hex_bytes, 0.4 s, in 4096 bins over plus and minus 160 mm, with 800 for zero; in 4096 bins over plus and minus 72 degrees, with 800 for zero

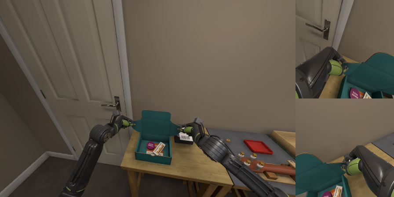R 183 421 418, -61 54 57, 68 -1 74, 0, tips 14 39 124, 17 51 125, 6 44 66, -10 40 58, -21 40 53. L -86 422 458, 75 56 35, 42 1 -91, 0, tips 13 -42 124, 16 -53 126, 6 -44 68, -10 -40 61, -21 -40 55. Base. Camera 1448, 0 48 88, 100 0 0

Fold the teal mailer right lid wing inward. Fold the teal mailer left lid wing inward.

7F56A080765D8488FDFFF80E7F88028008008008008007EE7FB80A7F37FB80A7F37FB96780C9A284D700FFF80180F80D8008008008007FF7E28027F47DA7F87FF7E2800800800
